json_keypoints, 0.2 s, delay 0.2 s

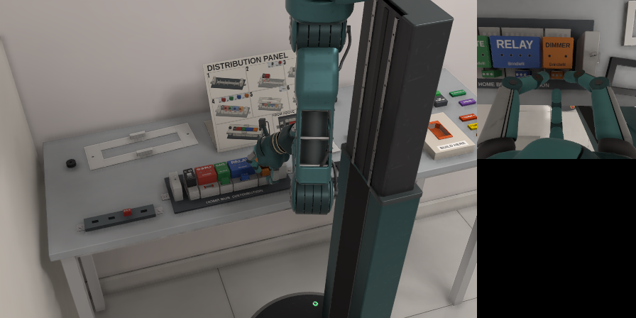R 105 -222 66, 0 -37 -93, -87 45 -18, 30, tips 0 -23 153, 21 12 153, -19 11 153. Base. Camera 522 968 1159, -21 -74 -64, -96 29 -2
{"arm": {"points": [104.9, -178.1, 177.4, 126.8, -233.7, 70.4, 83.1, -211.2, 61.4], "thumb": [0.0, -23.5, 152.9], "index": [20.7, 12.0, 152.7], "middle": [-19.5, 11.2, 152.6]}, "base": [0.0, 0.0, 0.000]}

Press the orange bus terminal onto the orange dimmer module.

{"arm": {"points": [104.6, -217.6, 196.5, 119.2, -239.7, 78.3, 89.7, -223.0, 76.3], "thumb": [0.0, -13.6, 152.9], "index": [12.7, 7.2, 152.8], "middle": [-13.1, 6.9, 152.5]}, "base": [0.3, 0.0, 0.000]}
